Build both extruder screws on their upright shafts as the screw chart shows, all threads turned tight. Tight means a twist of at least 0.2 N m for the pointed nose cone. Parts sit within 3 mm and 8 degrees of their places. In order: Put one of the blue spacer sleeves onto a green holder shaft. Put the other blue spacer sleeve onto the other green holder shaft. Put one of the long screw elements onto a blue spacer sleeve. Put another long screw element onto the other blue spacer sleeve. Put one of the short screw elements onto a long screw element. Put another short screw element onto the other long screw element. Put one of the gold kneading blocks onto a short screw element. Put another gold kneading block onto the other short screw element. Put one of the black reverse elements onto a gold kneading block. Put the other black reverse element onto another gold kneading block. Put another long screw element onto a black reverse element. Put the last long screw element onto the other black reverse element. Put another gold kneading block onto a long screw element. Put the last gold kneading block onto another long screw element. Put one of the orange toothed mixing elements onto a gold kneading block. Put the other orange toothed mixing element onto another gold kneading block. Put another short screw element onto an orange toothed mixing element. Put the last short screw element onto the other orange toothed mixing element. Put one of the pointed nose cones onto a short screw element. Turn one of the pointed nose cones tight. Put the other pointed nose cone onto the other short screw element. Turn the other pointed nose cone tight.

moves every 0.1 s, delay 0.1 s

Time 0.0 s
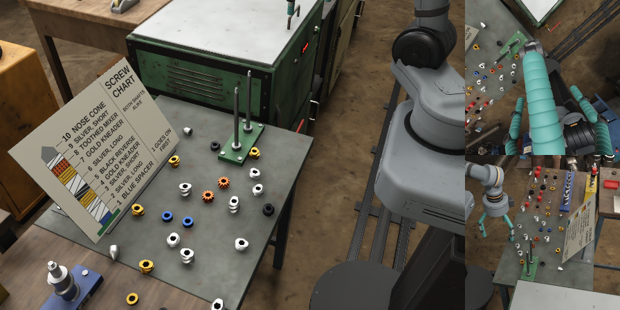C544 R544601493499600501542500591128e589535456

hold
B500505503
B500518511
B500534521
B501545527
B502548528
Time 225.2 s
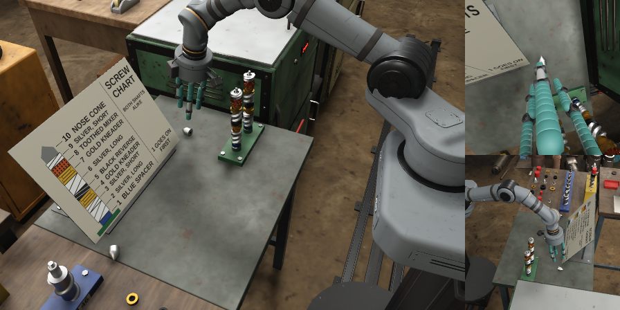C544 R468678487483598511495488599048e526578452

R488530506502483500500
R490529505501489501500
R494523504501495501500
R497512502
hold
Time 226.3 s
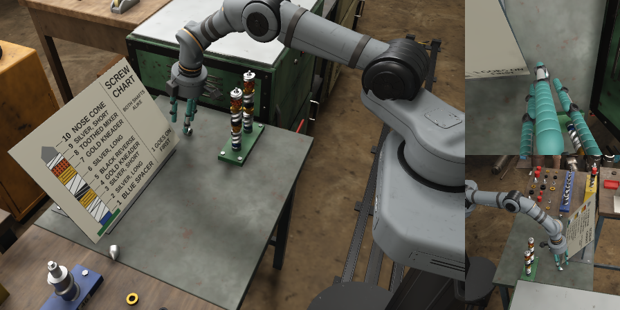C544 R463692489481598509475486596048e521593454

R501506503498512501500
R502507504498516501500
R501508504499517501500
R500509503499514501500
R499512502499509500500
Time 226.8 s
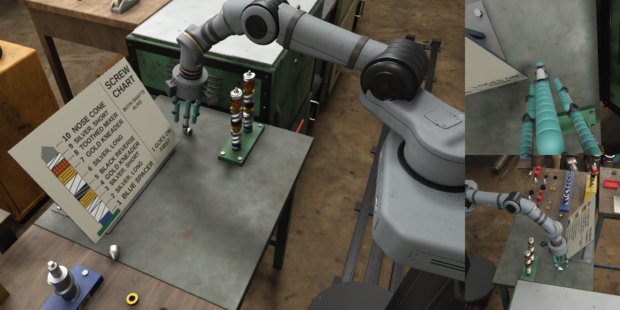C544 R464696491482598511501489599048e520596455

R499515503499505500500
R498515502
R498513502
R498508501
hold
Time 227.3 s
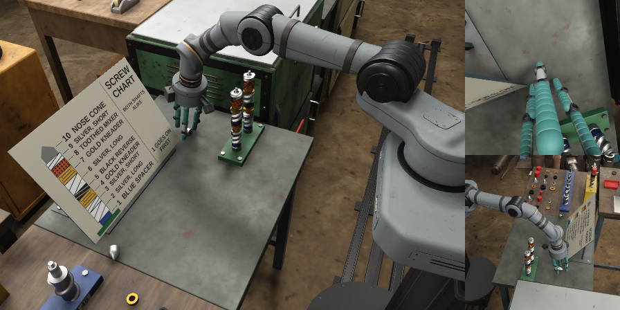C544 R463703492483598511507490599048e518603455

hold
hold
hold
R500501501501500500460
R500501501500500500460
R500501501500500500460
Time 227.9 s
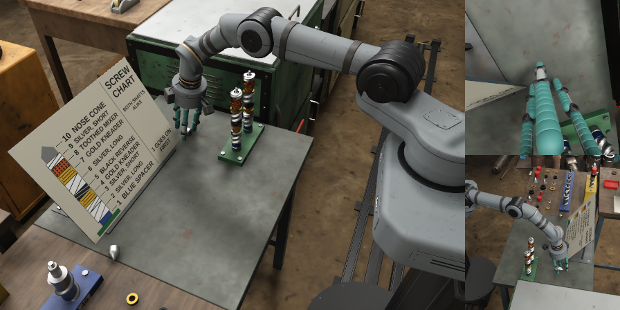C544 R463703492483598512507489599047e518602455

R500501500500500500460
R499500499
hold
hold
hold
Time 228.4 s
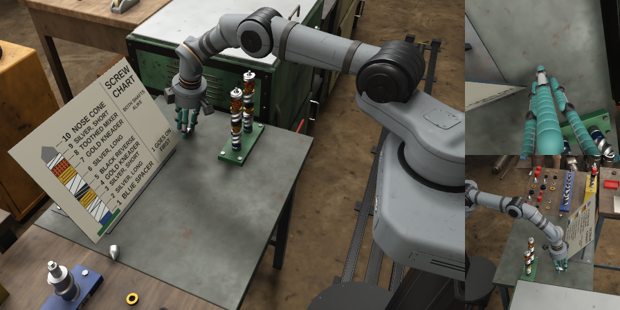C544 R463703492483598512507490599032e518603455

hold
hold
R501490499
R504479497501500501500
R508466495504503501500e511462494
R512459493508506501500e513456487
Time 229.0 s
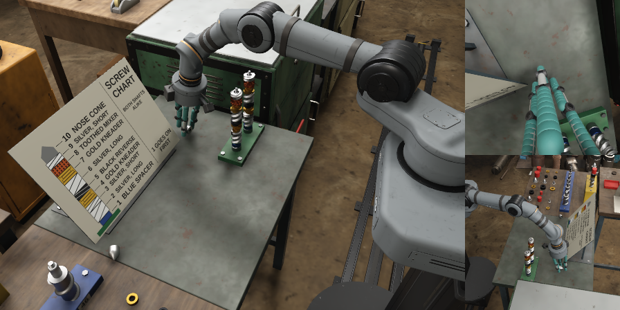C544 R463699492482598512507489599032e519597454

R514462492511509501500
R513471492514510502500
R511479492515511502500
R510482492515511502500
R510482493515511502500
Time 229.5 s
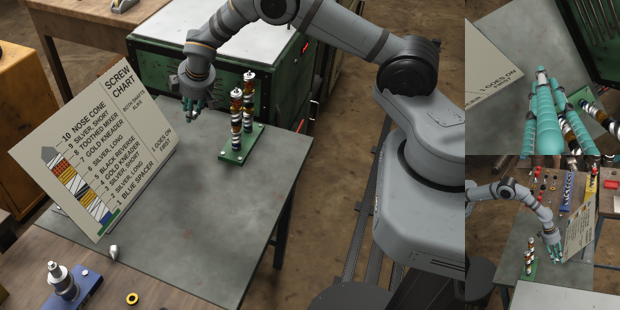C544 R471681487482591538525467591032e527577441

R510482494516512502500
R510483494516512503500
R510483494516511503500
R511482494516511503500
R511482493516512502500
